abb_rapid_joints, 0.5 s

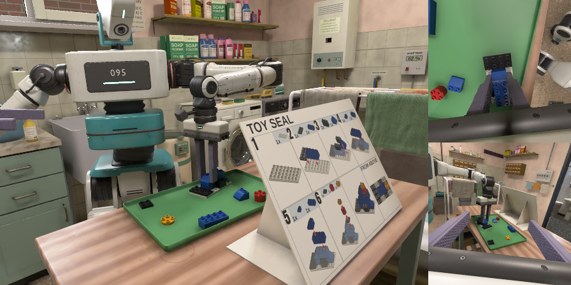R joints 17 48 4 103 -49 80 -60, 423 -192 257, 9 99 -7, 100 -9 0, 128. L joints 88 59 -93 121 -94 86 13, 385 239 48, 0 0 -100, -76 -65 0, 30. Torso joints 332. Base. Camera 1170 96 358, -95 20 -25, 22 98 -4
T_ROB_R: MoveAbsJ [17.4,47.6,3.6,103.0,-48.8,80.3,-60.2], vmax, fine, tool0;
T_ROB_R: g_MoveTo 128.0;
T_ROB_L: MoveAbsJ [87.8,58.5,-93.4,120.7,-93.5,85.9,12.8], vmax, fine, tool0;
T_ROB_L: g_MoveTo 30.1;
Set_torso [332.2];
Set_base [0.0,0.0,0.0];

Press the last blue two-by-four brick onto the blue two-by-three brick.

T_ROB_R: MoveAbsJ [17.3,47.6,3.6,102.9,-48.8,80.3,-60.3], vmax, fine, tool0;
T_ROB_L: MoveAbsJ [88.4,58.6,-92.9,120.8,-92.8,86.6,12.9], vmax, fine, tool0;
T_ROB_L: g_MoveTo 41.1;
Set_base [-0.1,0.0,0.0];
